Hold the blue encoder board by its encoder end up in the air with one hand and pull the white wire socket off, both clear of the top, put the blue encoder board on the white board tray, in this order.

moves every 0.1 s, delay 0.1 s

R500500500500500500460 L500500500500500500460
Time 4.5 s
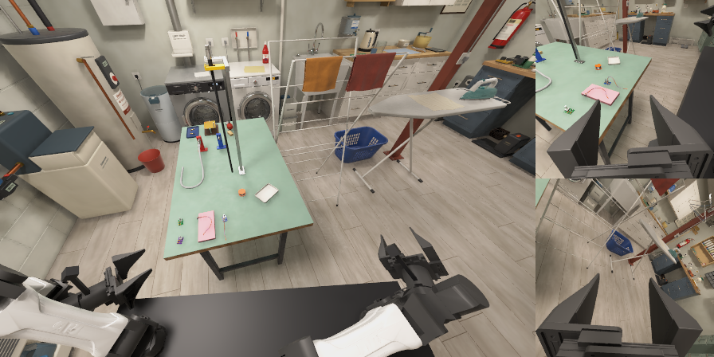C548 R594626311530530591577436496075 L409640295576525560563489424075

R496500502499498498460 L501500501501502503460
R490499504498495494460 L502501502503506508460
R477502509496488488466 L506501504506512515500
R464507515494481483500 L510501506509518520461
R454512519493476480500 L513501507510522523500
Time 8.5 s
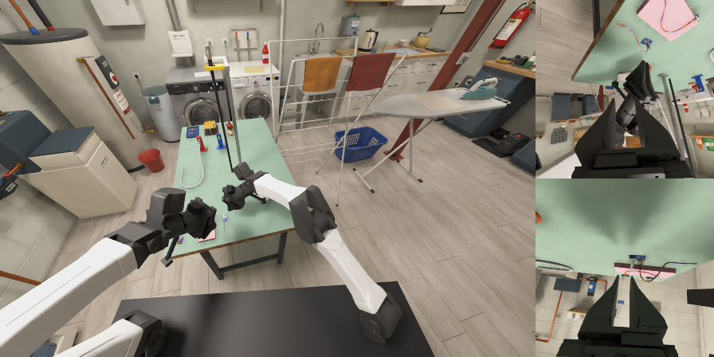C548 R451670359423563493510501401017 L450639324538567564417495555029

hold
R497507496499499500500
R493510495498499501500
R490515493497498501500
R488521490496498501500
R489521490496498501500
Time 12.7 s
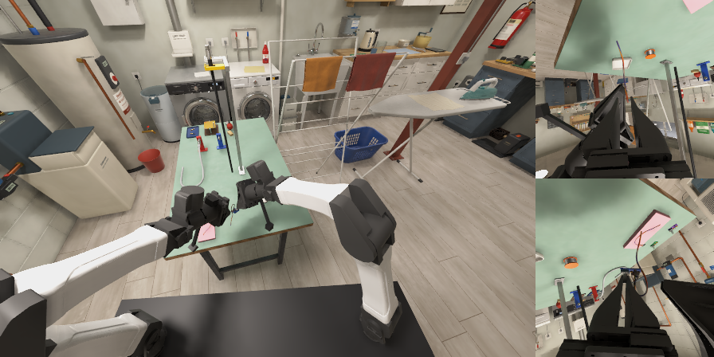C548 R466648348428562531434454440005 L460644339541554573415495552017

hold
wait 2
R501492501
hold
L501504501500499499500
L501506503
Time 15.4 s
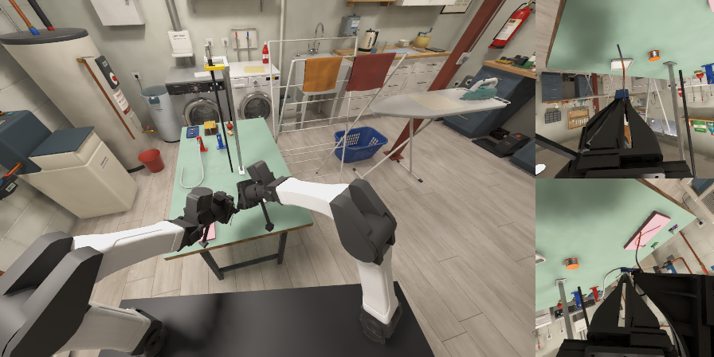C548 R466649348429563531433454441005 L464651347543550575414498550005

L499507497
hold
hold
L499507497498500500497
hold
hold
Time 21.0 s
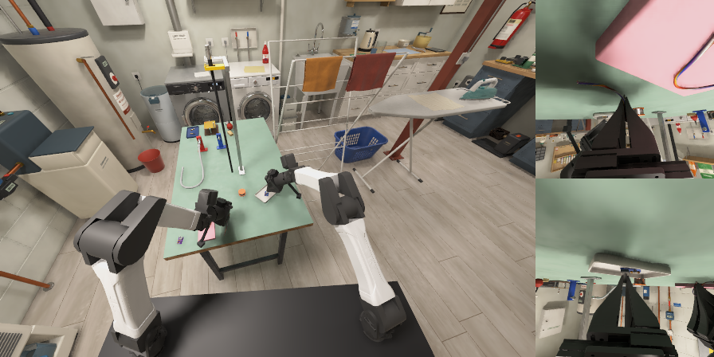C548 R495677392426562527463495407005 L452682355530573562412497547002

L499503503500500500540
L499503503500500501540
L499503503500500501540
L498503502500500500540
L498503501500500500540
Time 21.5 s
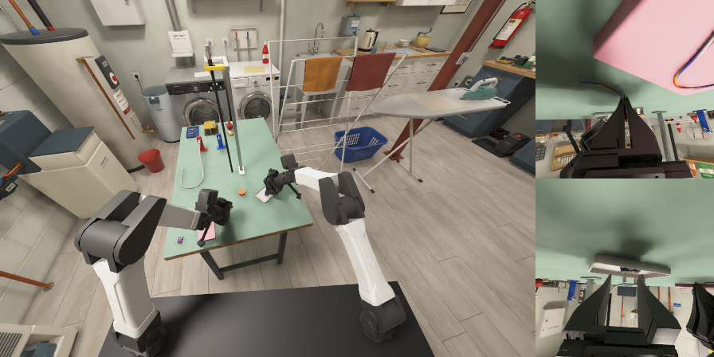C548 R495677392426562527463495407040 L452682355530573562412497547015

L499503501500500501519
hold
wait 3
R502503498 L499499500
R502496497 L498493499
R504484496 L497480497
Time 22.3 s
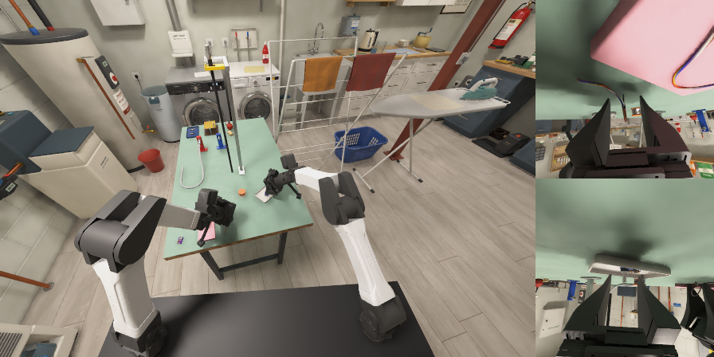C548 R495677392426562527463495407040 L451682355530573562412497547044

R508469495 L496465495501500500500
R515456494 L493455490
R521448494 L489455482
R528449492 L484460470
R531455490 L482468464
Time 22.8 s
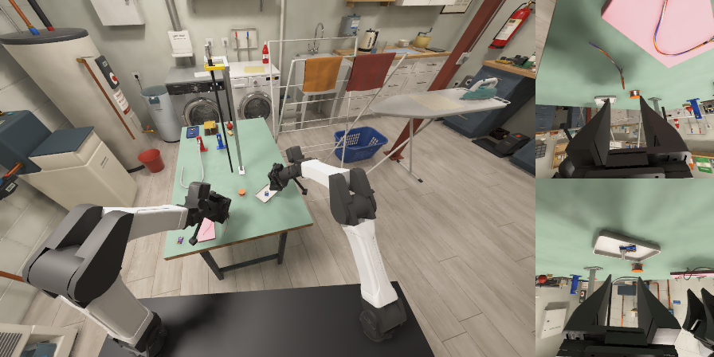C548 R502664389426563526462494408040 L448665350530572563411496546044

R527469489 L485479468
R518481491 L491488478
R510490494500500500500 L495495487
hold
L498500496499500499500
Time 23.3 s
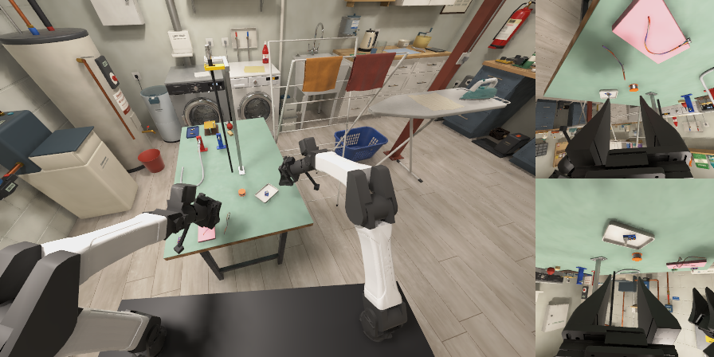C548 R511654386426562526462494408040 L444657340530572562411497546044

hold
hold
hold
hold
hold
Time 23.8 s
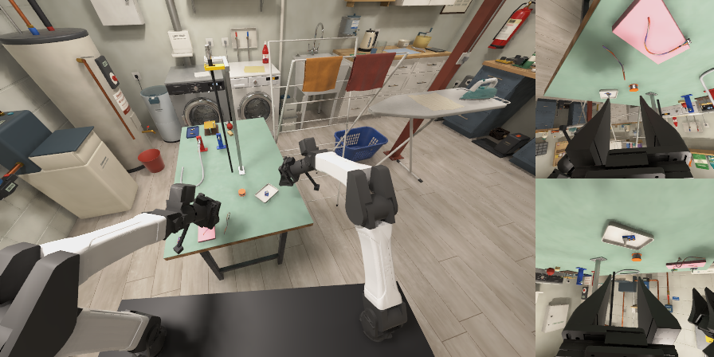C548 R511654386427563526462494408040 L444657340530572562411497546044

hold
hold
hold
hold
hold
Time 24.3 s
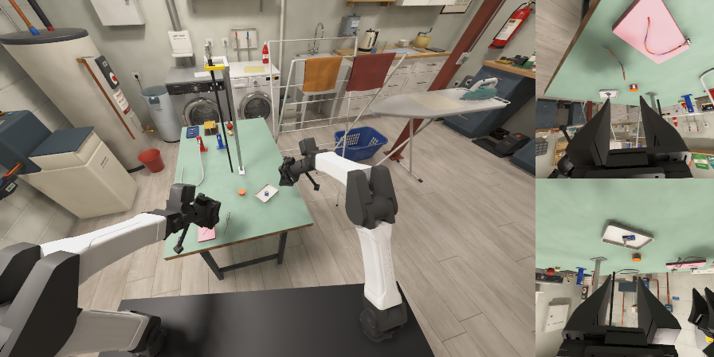C548 R511654386427563526462494408040 L444657340530572562411497546044

done
